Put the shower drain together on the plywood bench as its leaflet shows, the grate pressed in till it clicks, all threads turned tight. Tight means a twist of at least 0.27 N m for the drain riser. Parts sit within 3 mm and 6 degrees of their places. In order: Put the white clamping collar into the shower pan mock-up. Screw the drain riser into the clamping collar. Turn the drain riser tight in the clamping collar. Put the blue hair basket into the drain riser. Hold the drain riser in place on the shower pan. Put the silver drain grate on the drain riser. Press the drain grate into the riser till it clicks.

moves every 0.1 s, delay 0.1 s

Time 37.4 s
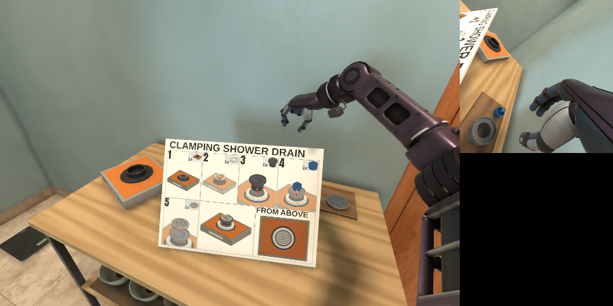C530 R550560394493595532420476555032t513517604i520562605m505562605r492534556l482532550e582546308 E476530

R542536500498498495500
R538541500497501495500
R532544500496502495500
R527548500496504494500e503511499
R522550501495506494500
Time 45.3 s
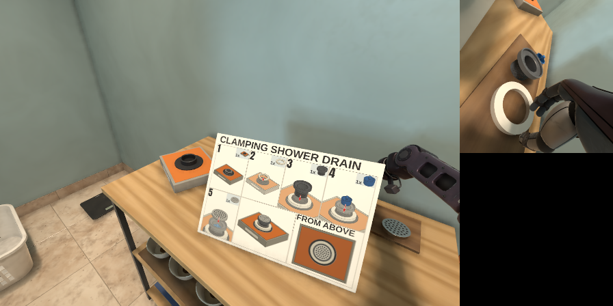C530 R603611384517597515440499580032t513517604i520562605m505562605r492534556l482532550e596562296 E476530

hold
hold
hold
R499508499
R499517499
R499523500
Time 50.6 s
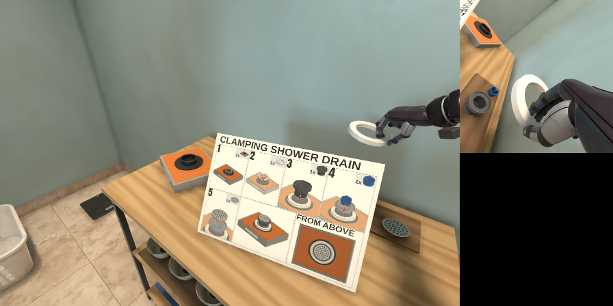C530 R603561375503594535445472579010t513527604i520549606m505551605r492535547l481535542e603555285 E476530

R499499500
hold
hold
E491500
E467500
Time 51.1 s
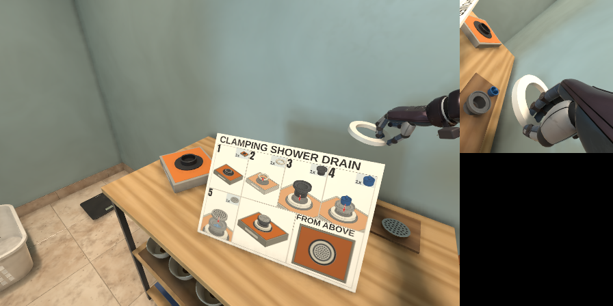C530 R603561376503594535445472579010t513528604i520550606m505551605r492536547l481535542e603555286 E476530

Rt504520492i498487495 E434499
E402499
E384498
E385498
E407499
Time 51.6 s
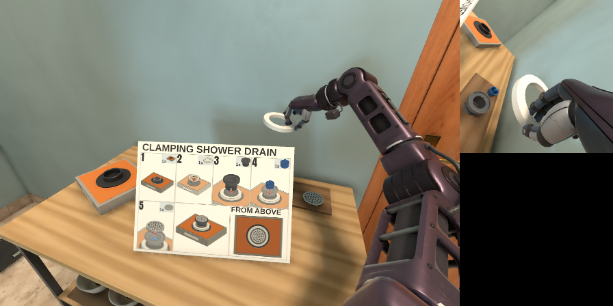C530 R538561404489594533419472552010t514527604i521550606m505551605r492536547l481535542e573555321 E453529

E441499
hold
hold
hold
hold
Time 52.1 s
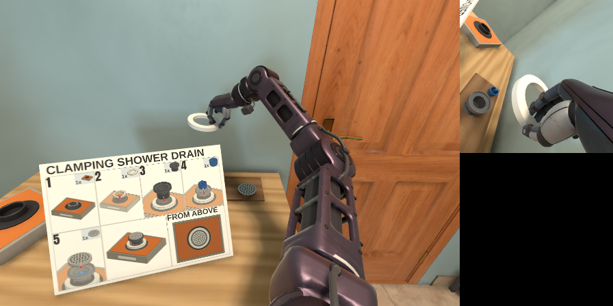C529 R491561407481594529408472529010t514527604i521550606m505551605r492536547l481535542e546555336 E438529

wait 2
B501501501
B506505508
B516512519
B528521532
B538528544
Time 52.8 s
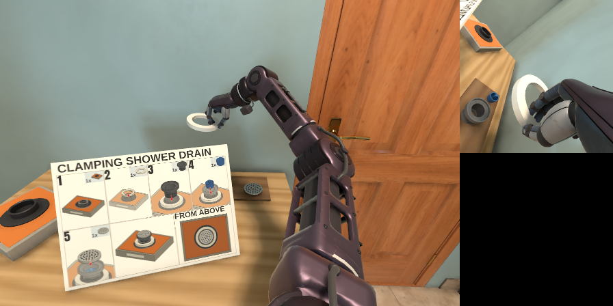C529 R490561407480594529408472529010t514527604i521550606m505551605r492536547l481535542e546555336 E438529

B544535553
B549539560
B551541562
B551541563
B548539558
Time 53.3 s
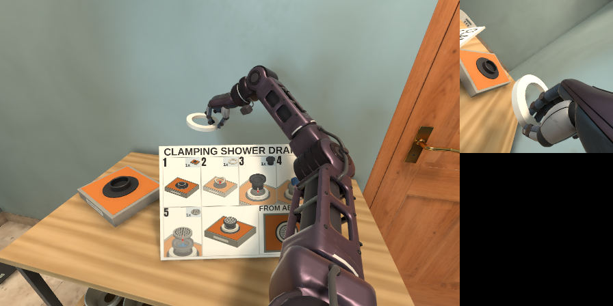C529 R490561407481594529408472529010t514527604i521550606m505551605r492536547l481535542e552555336 E438529

B543534552
B536528543
B526520532
B515511518
hold
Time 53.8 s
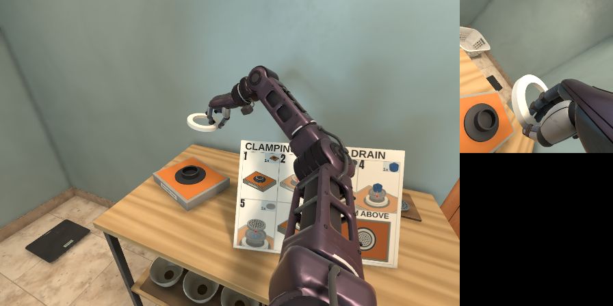C529 R491561407482594529408473529010t514527604i521550606m505551605r492536547l481535542e549555336 E438529

Rt502520492
hold
hold
hold
hold
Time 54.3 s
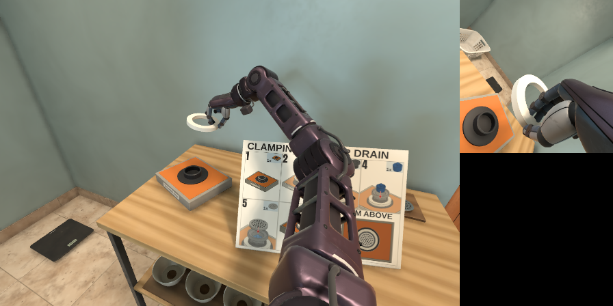C529 R490561407481594529408472529010t513527604i521549606m505551605r492536547l481535542e545555336 E438529

hold
hold
hold
hold
R491509500500504499500
R481519503499509499500
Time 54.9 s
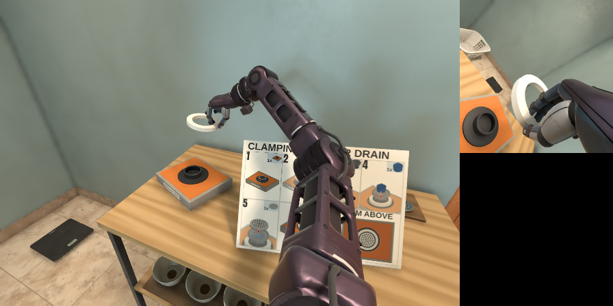C529 R490561407481594529408472529010t513527604i521549606m505551605r492536547l481535542e546555336 E438529

R472528505500514498500
R468531506500516498500
R470532506498517496500
R474531506495516495500
R481528506493515494500t503520492i497486494
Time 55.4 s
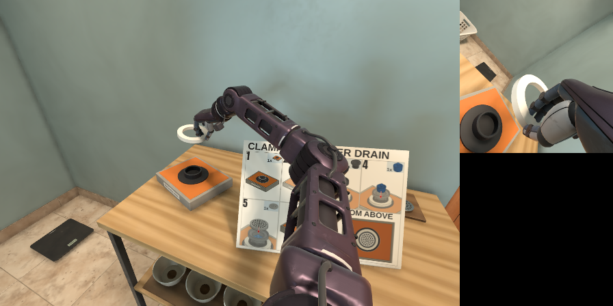C529 R479574410492595531416477549010t513527604i521549606m505551605r492536547l481535542e542557338 E438529

R485527506491514493500
R489526506491513492500
R491525505490513491500
R493526505490512490500
R495526505490512490500
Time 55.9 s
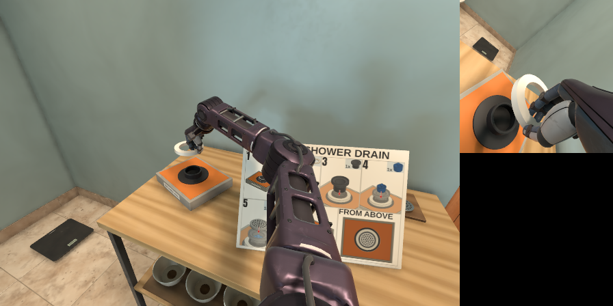C529 R472589414510598515429496570010t513527604i521549606m505551605r492536547l481535542e528557342 E438529

R497528504492510491500
R498527502493508493500
R499518501496505495500
R500506499499502498500
hold
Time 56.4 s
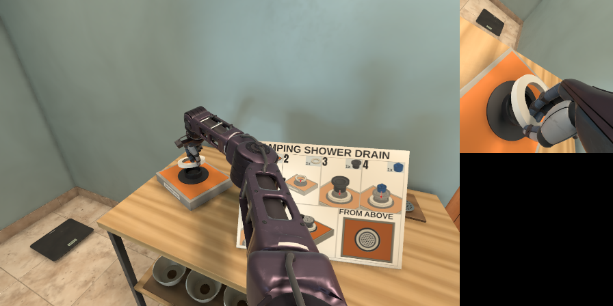C529 R471602415524597499441516579010t513527604i521549606m505551605r492536547l481535542e512559343 E438529

hold
hold
hold
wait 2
R501498499
hold
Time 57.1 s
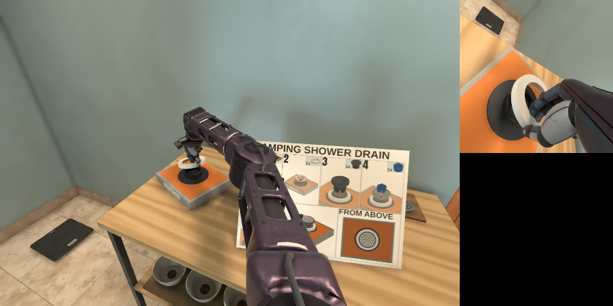C529 R471602415525597499442516580010t513527604i521549606m505551605r492536547l481535542e512559343 E438529

hold
hold
R500510496502500499500
R499519495504499499500t504521492
R500516495503499499500
R500506497
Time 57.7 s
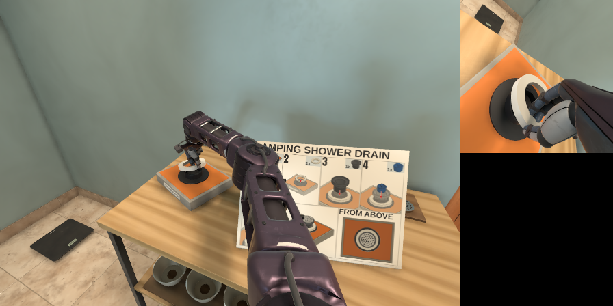C529 R471605415526597501441515580010t513527604i521549606m505551605r492536547l481535542e515561343 E438529

hold
hold
hold
R500500498
R500502498499500501500
R501504498
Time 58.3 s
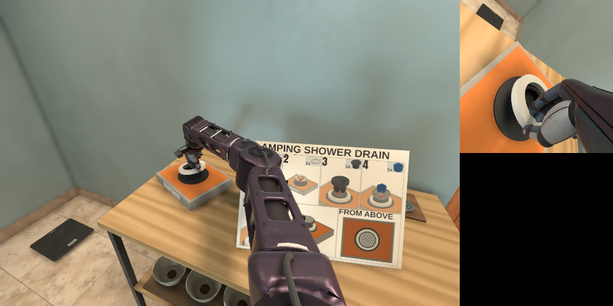C529 R471608414526597502441514580010t513527604i521549606m505551605r492536547l481535542e515562343 E438529

R501505498
R501506499
R500506499
R500504498
R500499498
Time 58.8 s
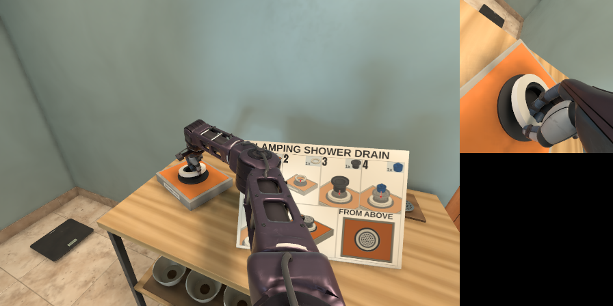C529 R471610414525597501441514579010t513527604i520549606m505550605r492536547l481535542e515563343 E438529

hold
R500499499
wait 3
Rt503517494i497489496m500493496
Rt501507499i499496499m500497499
Rt500499500i500501500m500501500
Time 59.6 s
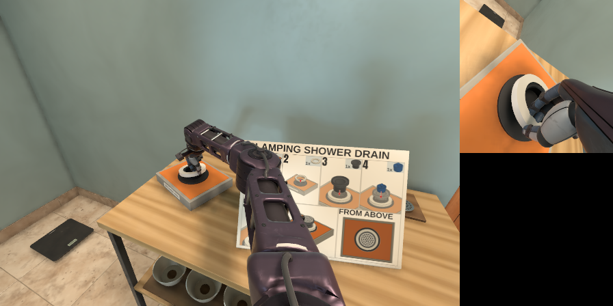C529 R471610414525597501441514579010t513527604i520549606m506551605r492536547l481535542e515563343 E438529

Rt500497500i501503500m499503500
Rt500496500i500505500m500505500
Rt500491499i500511499m500510500r500499501l500500501
Rm500507500r500498505l501498504
Rt500497500i500506500r500499504l500499503
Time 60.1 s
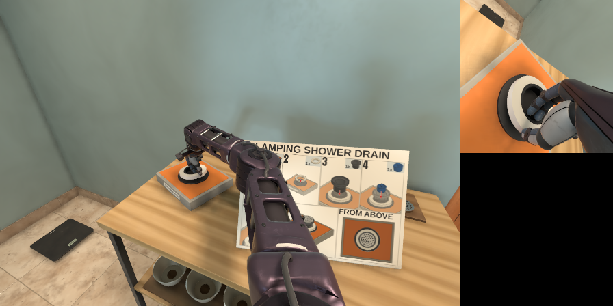C529 R471610414525597501441514579022t513521605i520555606m506557605r492536547l481535543e515563343 E438529

Ri500501500r500499503l501499505
R500494498r500500502
R500489498l501499503
R500485498r500500502
R500485499l500500501
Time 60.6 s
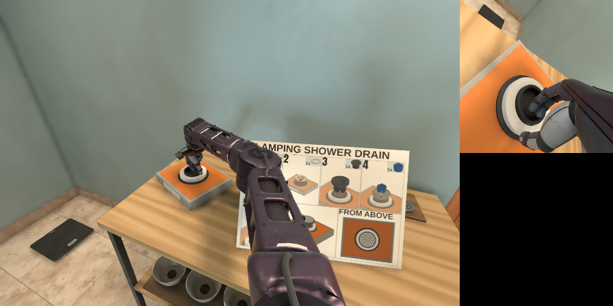C529 R471608414525597501441514579030t513518605i520561605m505561605r492534552l482533549e516562343 E438529

R500484499r500500502
R500485499l500500501
R500489498r500500502
hold
hold
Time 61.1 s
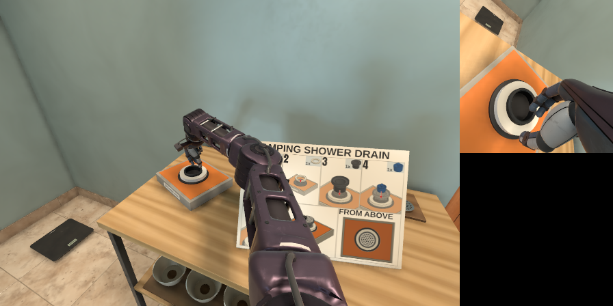C529 R471602414525597501441514579030t513518605i520560605m505561605r492534555l482533550e515560343 E438529

hold
R495486499503499503500t499489500i500511500m500511500
R489472500505497507500t499477500i500523500m500523500
R482459499508495511500t500474499i499524500m500526500
R477455498510493513500
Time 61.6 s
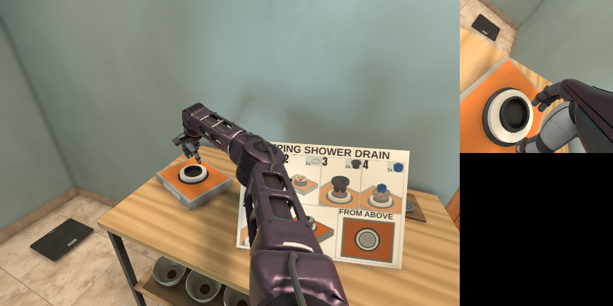C529 R468595415519598506438507578062t512502605i520577606m505577606r492534556l482533550e516559343 E438529

R473452496511491514500i500507499
R472453494511490513500
R470453492510489511500
R469453490509488509500
R469452487508487507500e487486499
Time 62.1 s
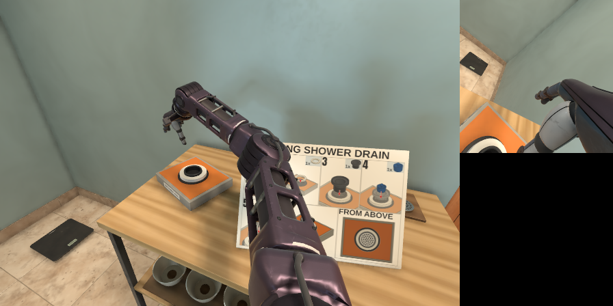C529 R454572413496597525428480566080t513490603i520587605m505589605r492534556l482533550e518555343 E438529

R468453484507487506500e485482498
R470454483506487504500e480482497
R470455483505487503500
R473460485504489502500
R479469489504492502500
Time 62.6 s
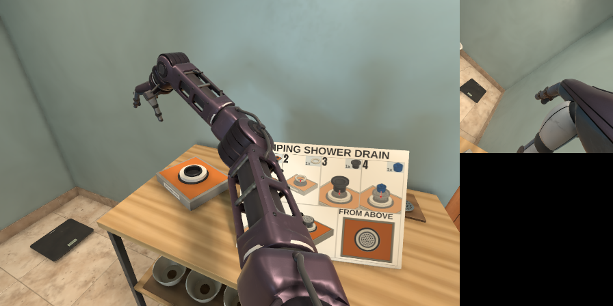C529 R438549407482593532417468546080t513490603i520587605m505589605r492534556l482533550e508547342 E438529

R489482493503495501500
R497492497
hold
hold
hold
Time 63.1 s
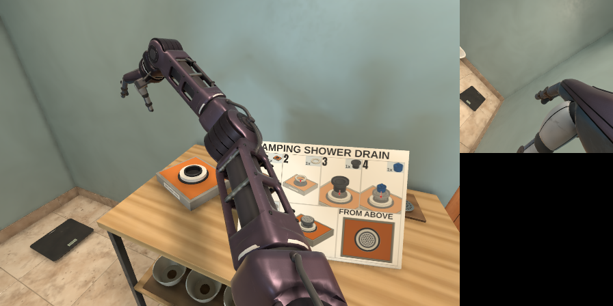C529 R434542405479592534415466540080t513490603i520587605m505589605r492534556l482533550e502542340 E438529

R500500498 B499500500
B494500501
B488499503
B481498505
B474498506
B468498507
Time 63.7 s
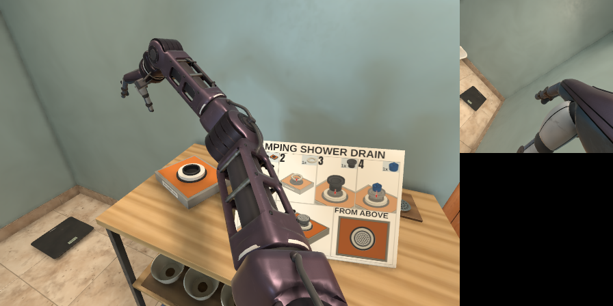C529 R434542405479592534415466540080t513490603i520587605m505589605r492534556l482533550e502542340 E438529

B462497508
B456497510
B451496511
B446496512
B441495513
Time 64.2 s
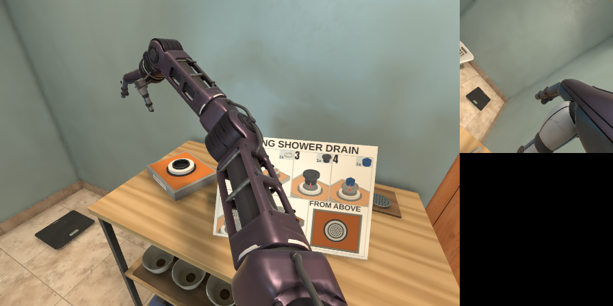C529 R434542405479592534415466540080t513490603i520587605m505589605r492534556l482533550e501542341 E438529

B437495514
B433495515
B430495516
B427494517
B425493517
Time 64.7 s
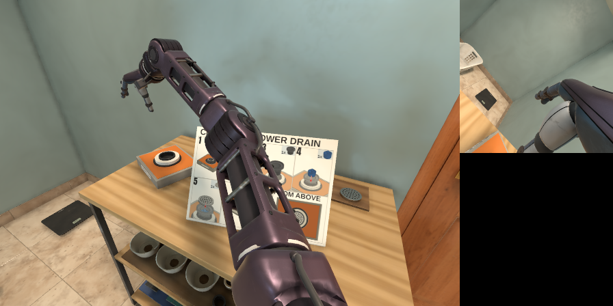C529 R434542405479592534415466540080t513490603i520587605m505589605r492534556l482533550e500542342 E438529

B424494517
B422494517
B422494517
B422493518
B423493518
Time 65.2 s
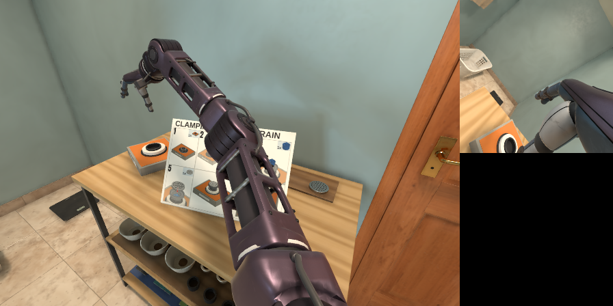C529 R434542405479592534415466540080t513490603i520587605m505589605r492534556l482533550e500542342 E438529

B425494517
B426494516
B430494516
B433495515
B437495514
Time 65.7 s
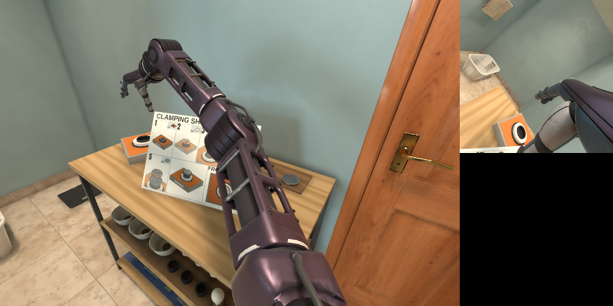C529 R433542405479592534415465540080t513490603i520587605m505589605r492534556l482533550e500543342 E438529

B440495513
B444495513
B449496512
B455497510
B461498509
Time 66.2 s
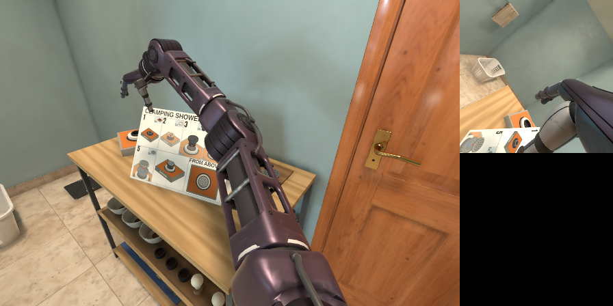C529 R433542405479592534415465540080t513490603i520587605m505589605r492534556l482533550e500543341 E438529

B467498507
R498500499 B473498506
B479498505
B486499504
B493499502
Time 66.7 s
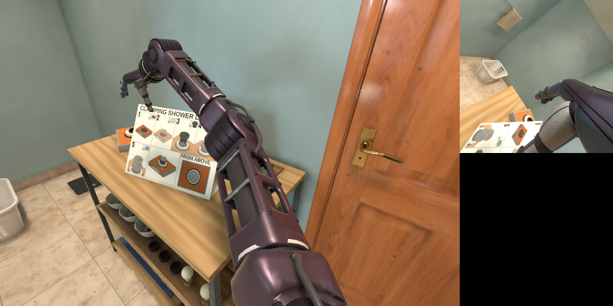C529 R433542405479592534415465540080t513490603i520587605m505589605r492534556l482533550e501543340 E438529

B497498500
B499493501
B498485502
B496477503
B494469504
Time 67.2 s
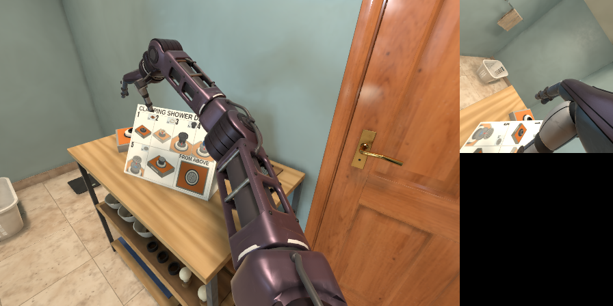C529 R434542405479592534415466540080t513490603i520587605m505589605r492534556l482533550e503542340 E438529

B493463506
B493457507
B492451507
B491446507
B490443508
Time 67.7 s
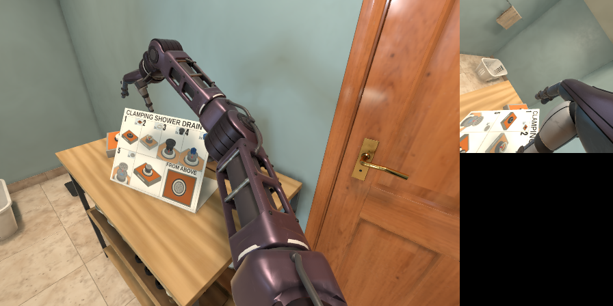C529 R434542405479592534415466540080t513490603i520587605m505589605r492534556l482533550e502543338 E438529

B490440509
B490438509
B489436509
B489437509
B489438509
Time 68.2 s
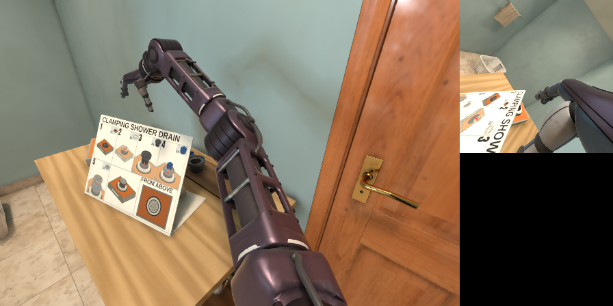C529 R434542405479592534415466540080t513490603i520587605m505589605r492534556l482533550e501542337 E438529

B490440508
B491444508
B491448508
B491451507
B492457506
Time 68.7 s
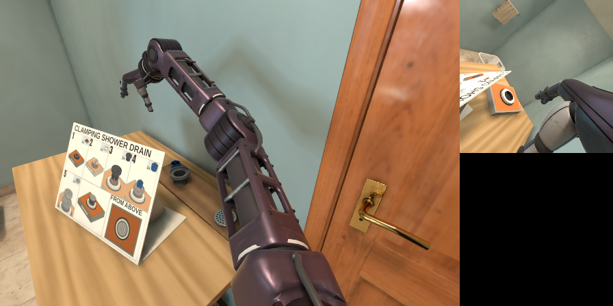C529 R433542405479592534415466540080t513490603i520587605m505589605r492534556l482533550e501542338 E438529

B494464505
B495471504
B496478503
B498486502
hold
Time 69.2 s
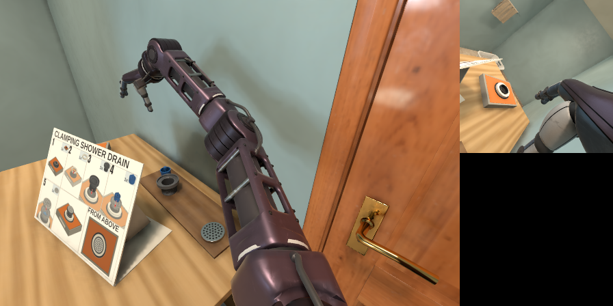C529 R433542404479592534415466540080t513490603i520587605m505589605r492534556l482533550e502542339 E438529

hold
hold
hold
hold
R504514501498503500500
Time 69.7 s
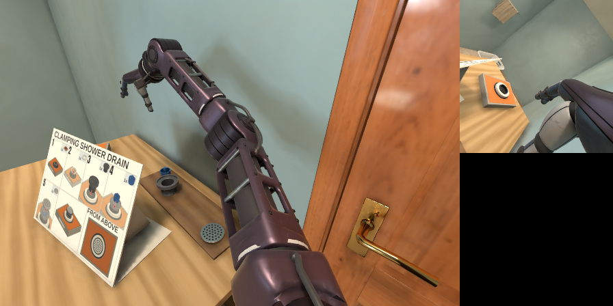C529 R433542405479592534415466540080t513490603i520587605m505589605r492534556l482533550e503542340 E438529

R506529501497505501500
R510544503495508501500
R513551504494510502500
R513556504493511501500
R513557503491511499500
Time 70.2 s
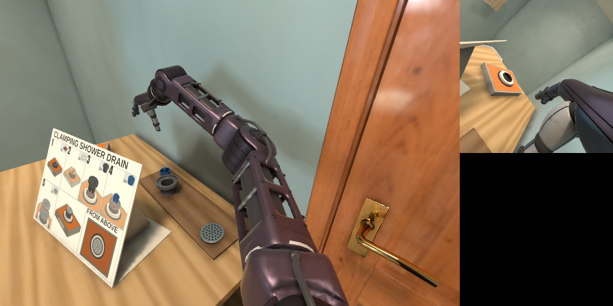C529 R438561407481594530421468552080t513490603i520587605m505589605r492534556l482533550e510551342 E438529

R511555502488510497500
R511556501486510495500
R510556499485509492500e494510500
R508554498485508491500e488507499
R506547498488506492500e485509499
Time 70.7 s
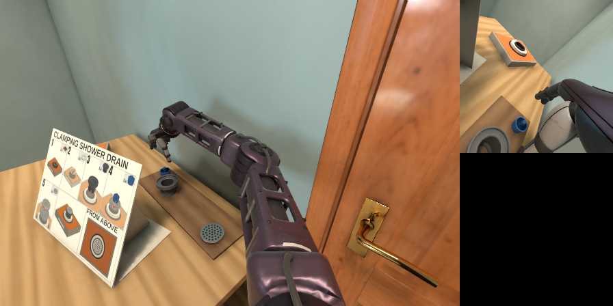C529 R443590407493599511430487570080t513490603i520587605m505589605r492534556l482533550e514560343 E438529

R504538498491504494500e487510498
R503522498
R501508498
hold
hold
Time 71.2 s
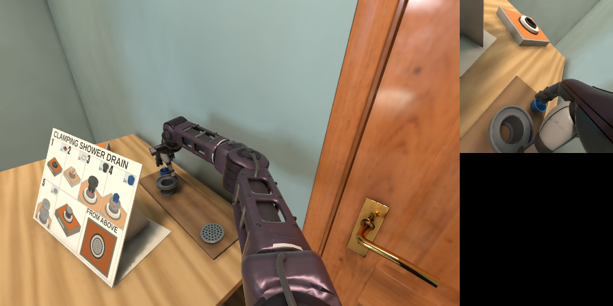C529 R445603406500600500433500574080t513490603i520587605m505589605r492534556l482533550e509563342 E438529

hold
R500507498
R500516498
R500522499
R500522499
R500522498
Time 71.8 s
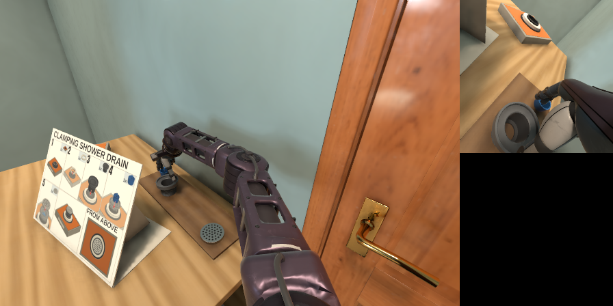C529 R445608406500600500433500574080t513490603i520587605m505589605r492534556l482533550e509565342 E438529

R500520498
R500513499
R501505499
hold
hold
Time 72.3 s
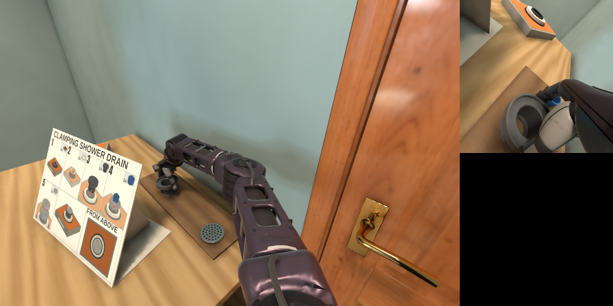C529 R445616406500600500433500574080t513490603i520588605m505589605r492534556l482533550e508568342 E438529

hold
Rt500509501i499500500m500488500
hold
Rm500490500
Rt500510502i500494502m500498501r500500499l500500499
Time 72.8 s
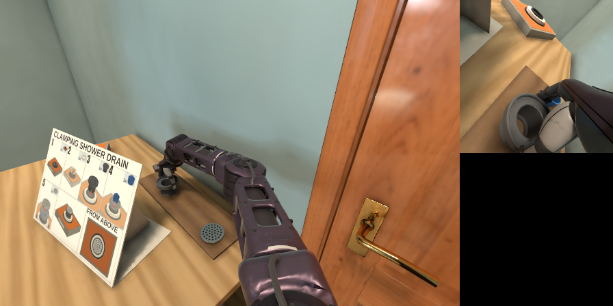C529 R445616406500600500433500574077t513495604i519588605m505582605r492534556l482533550e508568342 E438529

R500498498t499510502i500493502r500500498l500500498
R500497498t499514502i500491502m500494500r500500497
R500494499m500492500l500500498
R500489499t501515502m500491500r500500498
R500484498t501517501r499500498l501501498
R500481498t501518501i500493502m500491500
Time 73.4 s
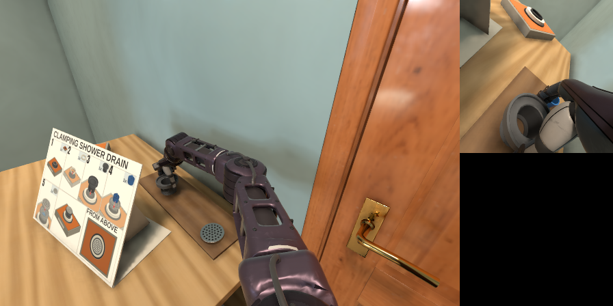C529 R445615406500600500433500574075t512496605i520585605m505583605r492534552l482533548e509568342 E438529

R500483499t501519501i500492502m500490500r500501498l500501498
Rt501520501i500490502m500489500
R500496498
Rt501523501i499489502m499488500r500501499l500501499
hold
